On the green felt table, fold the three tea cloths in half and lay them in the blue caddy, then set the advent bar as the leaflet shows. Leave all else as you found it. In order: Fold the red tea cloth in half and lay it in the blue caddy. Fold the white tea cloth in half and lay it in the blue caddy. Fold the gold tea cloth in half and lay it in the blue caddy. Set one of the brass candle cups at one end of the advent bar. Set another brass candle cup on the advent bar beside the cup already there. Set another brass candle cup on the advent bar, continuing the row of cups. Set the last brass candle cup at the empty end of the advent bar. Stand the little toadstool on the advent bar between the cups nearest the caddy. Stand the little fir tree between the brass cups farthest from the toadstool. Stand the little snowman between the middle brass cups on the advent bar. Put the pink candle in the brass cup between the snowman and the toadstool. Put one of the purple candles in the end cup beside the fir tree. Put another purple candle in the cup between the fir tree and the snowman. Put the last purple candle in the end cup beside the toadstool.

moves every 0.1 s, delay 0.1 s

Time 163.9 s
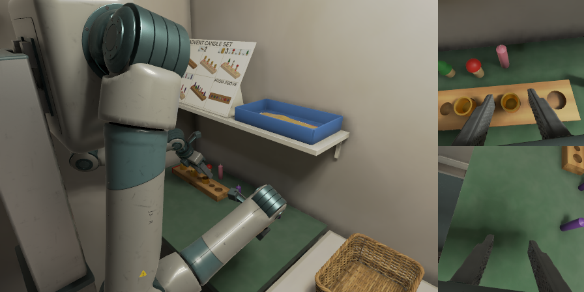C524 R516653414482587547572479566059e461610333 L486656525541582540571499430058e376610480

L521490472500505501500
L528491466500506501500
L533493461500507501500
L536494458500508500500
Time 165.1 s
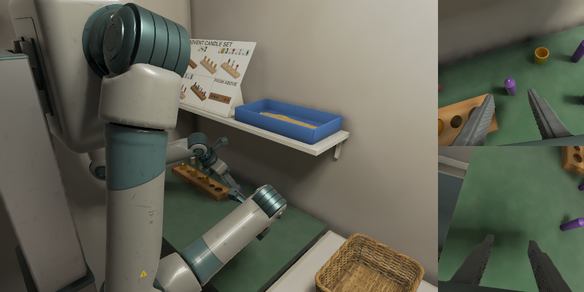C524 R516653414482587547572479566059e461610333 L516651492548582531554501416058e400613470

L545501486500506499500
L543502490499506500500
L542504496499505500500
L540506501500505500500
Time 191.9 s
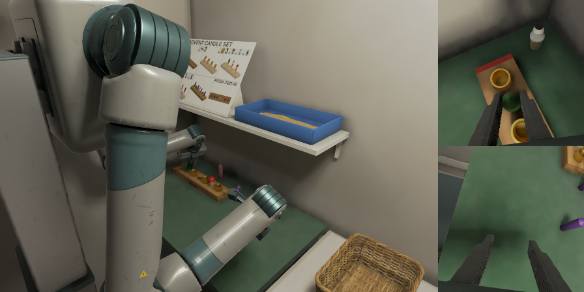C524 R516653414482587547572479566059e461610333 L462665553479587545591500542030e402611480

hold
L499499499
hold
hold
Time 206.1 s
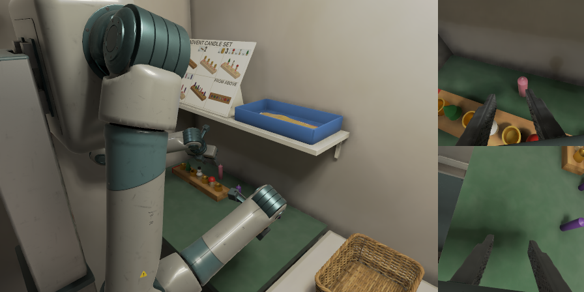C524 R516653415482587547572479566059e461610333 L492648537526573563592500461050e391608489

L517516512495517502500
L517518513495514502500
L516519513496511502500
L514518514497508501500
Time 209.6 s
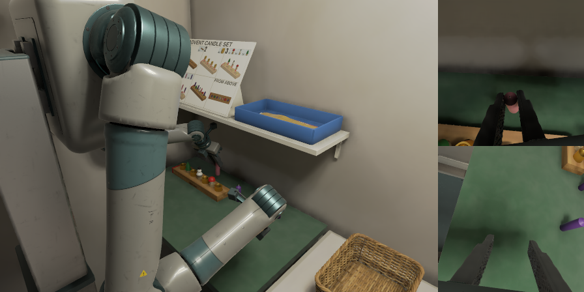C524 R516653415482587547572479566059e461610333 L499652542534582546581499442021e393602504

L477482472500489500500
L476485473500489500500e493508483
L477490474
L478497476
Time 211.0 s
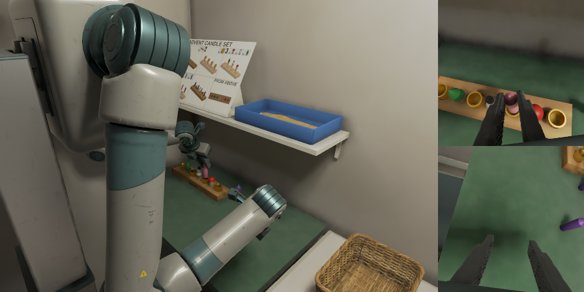C524 R516653415482587547572479566059e461610333 L486647527527582551589499454021e384606494

L498501498504500498500
L499503498
L499505498
L499506499
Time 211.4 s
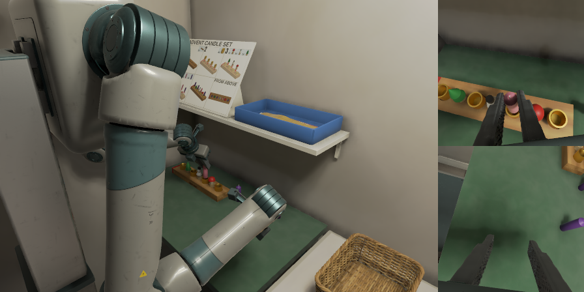C524 R516653414482587547572479566059e461610333 L485648527528579554589500454021e383607492

L499506499
L499506499
L499506499
L499506500
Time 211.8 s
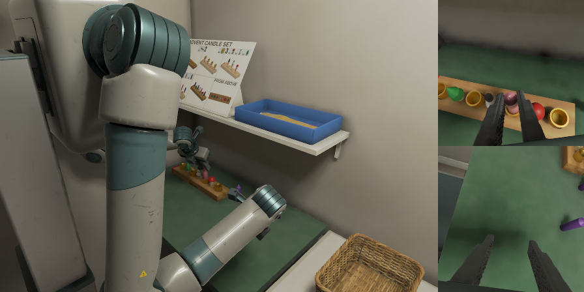C524 R516653415482587547572479566059e461610333 L485650527528579554589500454021e382607491

L500506500
L500506500
L500506499
L499506499
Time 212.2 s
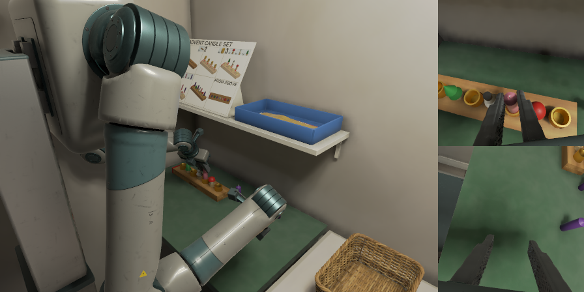C524 R516653414482587547572479566059e461610333 L485652527528579554589500454021e382607491

L499505499
L499505500
L499505500
L499499499
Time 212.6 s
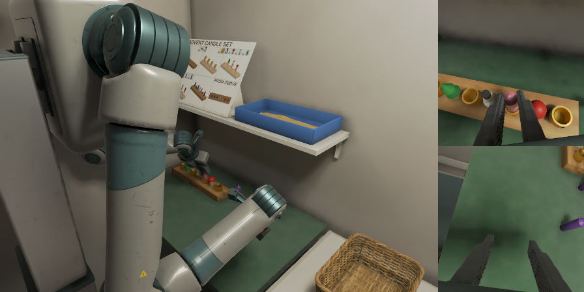C524 R516653414482587547572479566059e461610333 L485654527528579554589500454021e382608490

L499499500
hold
hold
hold
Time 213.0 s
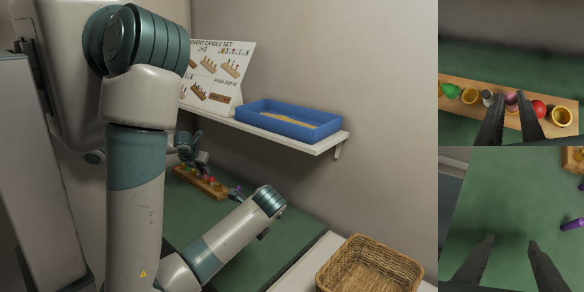C524 R516653415482587547572479566059e461610333 L485654527528579554589500454021e382608490

hold
L499499499500500500513
hold
hold
hold
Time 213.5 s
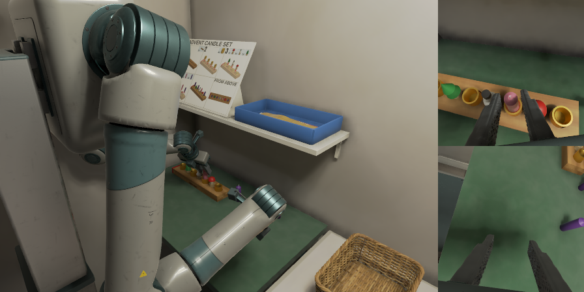C524 R516653414482587547572479566059e461610333 L485654527528579554589500454034e382608490

hold
L498496498
L496491495
L494485489
L493481482501501499513
L498484470501505500500
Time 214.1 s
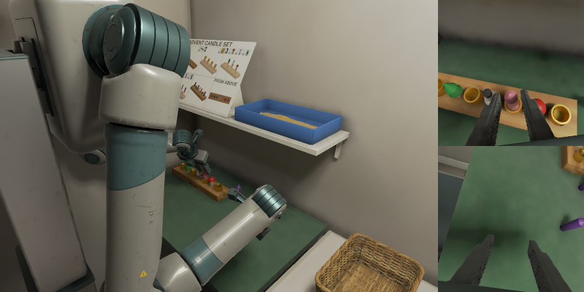C524 R516653415482587547572479566059e461610333 L484652525528579554589500454034e381608490

L507489458501510500503
L520495452500514500500e507504491
L531499451500516500500e515504493
L539503455500516500500e523504495
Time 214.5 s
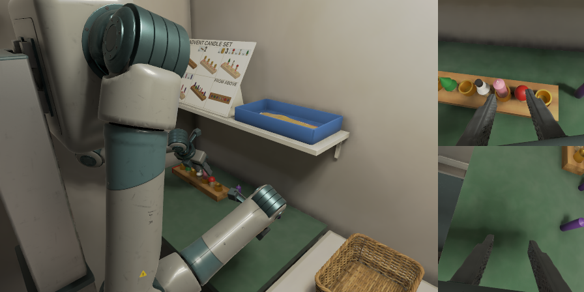C524 R516653414482587547572479566059e461610333 L486648514533579552584500446050e380609486

L544507458500516500500e528504494
L546511463500515500500e531503494
L547513468500514500500e533502495
L548516479500511499500e536500498
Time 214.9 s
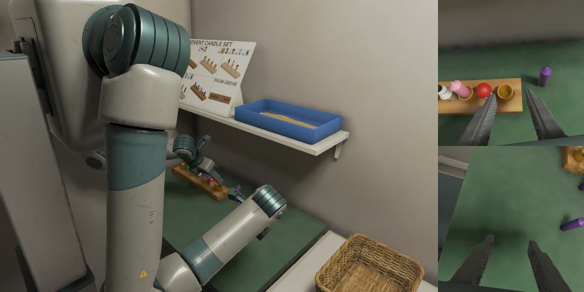C524 R516653415482587547572479566059e461610333 L499650499542579546573500432050e389610484

L549519491499508499500
L544520504499505499500
L535519514
L524515515
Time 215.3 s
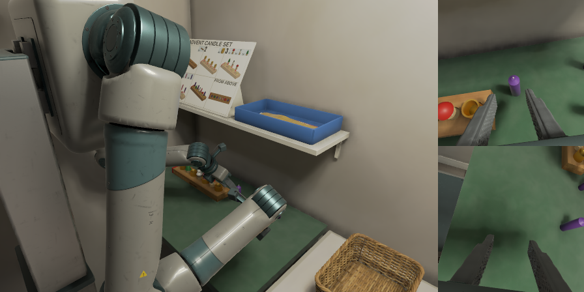C524 R516653414482587547572479566059e461610333 L513655494546578541566500425050e401610483

L514510513500501500500
L508505507
L503502504
hold
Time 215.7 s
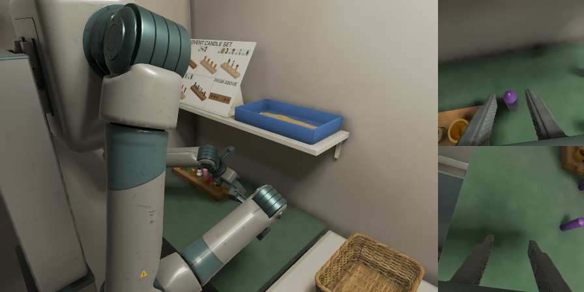C524 R516653414482587547572479566059e461610333 L522661499547579540565500424050e406609484

hold
hold
L499499500500500500494
hold
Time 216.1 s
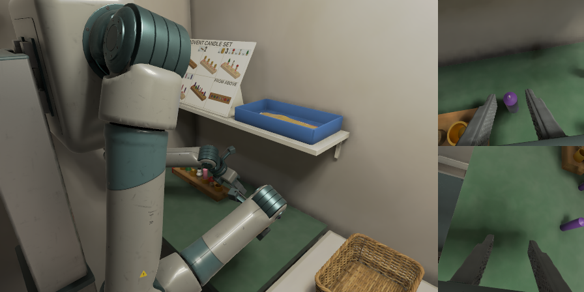C524 R516653414482587547572479566059e461610333 L523661499547579540565500424050e407609484

L499499499500500500494
hold
L499499499500500500494
hold
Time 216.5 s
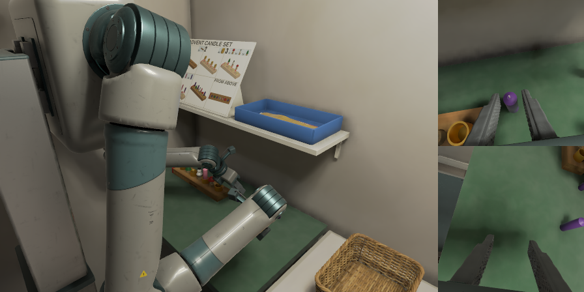C524 R516653414482587547572479566059e461610333 L523661499547579540565500424031e407609484

L499499500500500500494
hold
L499499500500500500494
hold
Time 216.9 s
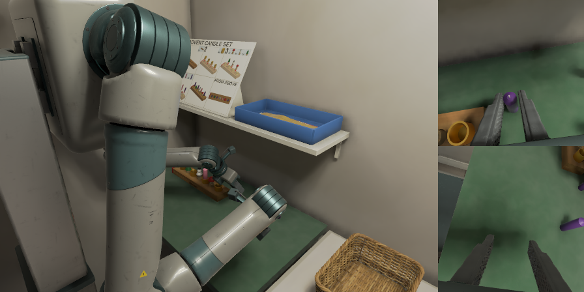C524 R516653414482587547572479566059e461610333 L523661499547579540565500424021e407609484

L499499500500500499494
hold
hold
L499499500500500500500
hold
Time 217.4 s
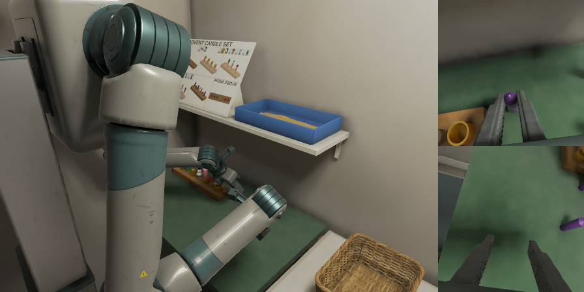C524 R516653414482587547572479566059e461610333 L523661499547578540565500424021e406609484

hold
L499497499
L498494499
L497489498
L495484496
L493480494500499500500
